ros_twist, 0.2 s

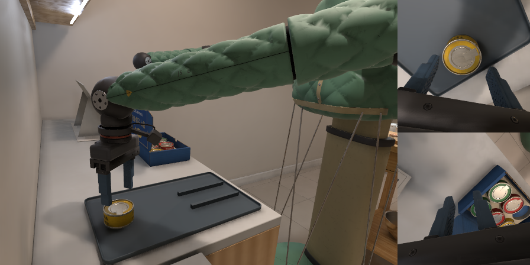R 803 -383 1022, -3 12 -99, -93 35 7, 28. L 918 280 932, 0 0 -100, 57 82 0, 71. Base. Camera 904 800 1204, -30 -92 -25, -95 30 5

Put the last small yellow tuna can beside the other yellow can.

right_twist: {linear: {x: 0.000, y: 0.000, z: 0.000}, angular: {x: 0.00, y: 0.00, z: 0.00}}
right_gripper: {position: 0.028}
left_twist: {linear: {x: 0.005, y: -0.010, z: -0.094}, angular: {x: 0.00, y: 0.00, z: 0.00}}
left_gripper: {position: 0.084}
cmd_vel: {linear: {x: 0.000, y: 0.000}, angular: {z: 0.00}}
